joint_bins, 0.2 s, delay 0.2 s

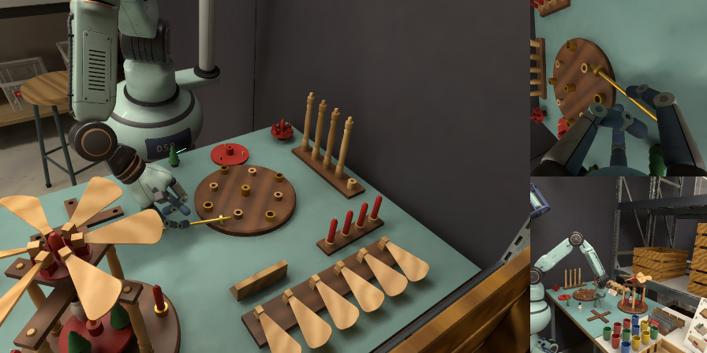R joints 31 33 111 60 51 36, 437 -103 853, 27 55 -79, -34 -71 -61, 31, tips 0 29 103, 18 11 147, -18 10 147. Torso joints 236. Base. Camera 1016 -296 1432, -65 44 -62, 54 84 4

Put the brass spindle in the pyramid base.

129 129 128 129 129 126 54 128 128 128 128 128 128 128 128 128 128 128 128 128
